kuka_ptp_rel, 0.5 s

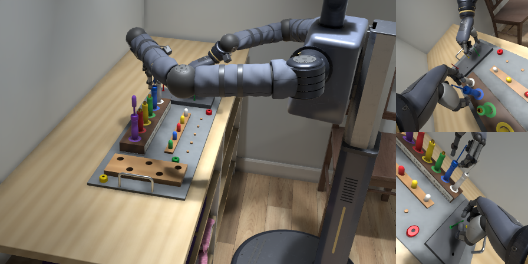R joints 63 52 -76 116 -136 54 -138, 538 -137 81, 11 6 -99, 87 47 13, 6, tips 18 32 107, 18 62 108, 7 43 74, -10 40 66, -21 40 59. L joints 82 22 -77 63 106 -70 -53, 624 41 153, 3 0 -100, -2 100 0, 39, tips 15 -20 124, 24 -74 125, 6 -74 125, -10 -41 65, -21 -40 58. Torso joints 680. Base. Camera -101 1437 854, 31 -81 -50, -92 -39 5

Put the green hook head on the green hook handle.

R: PTP_REL {A1 -1.71, A2 -0.53, A3 -0.64, A4 -0.86, A5 -2.34, A6 -1.27, A7 0.67}
R: GRIP(0.0)
R: SET_thumb({thumb_x 0.0, thumb_y 4.6, thumb_z 0.1})
R: SET_index({index_x 0.9, index_y -7.8, index_z 0.2})
L: PTP_REL {A1 4.49, A2 4.15, A3 2.43, A4 7.36, A5 -0.45, A6 -2.83, A7 9.31}
L: GRIP(39.6)
L: SET_little({little_x 0.6, little_y 0.4, little_z 1.2})
